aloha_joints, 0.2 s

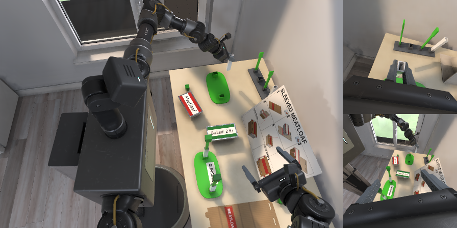R joints 90 37 -64 101 -63 39 -127, 486 -65 464, -25 82 -52, 88 41 23, 110. L joints 76 87 -103 100 -18 -18 -80, 524 622 179, 71 11 -69, 15 -99 -1, 15. Torso joints 838. Camera 248 -298 1183, -5 49 -87, 100 0 -6
[1.327, 1.523, -1.801, 1.746, -0.316, -0.317, -1.394, 0.13, 1.570, 0.641, -1.111, 1.759, -1.104, 0.682, -2.225, 1.00, 0.838]

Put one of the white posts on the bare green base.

[1.270, 1.640, -1.831, 1.821, -0.215, -0.273, -1.457, 0.00, 1.572, 0.640, -1.112, 1.755, -1.105, 0.684, -2.226, 1.00, 0.836]
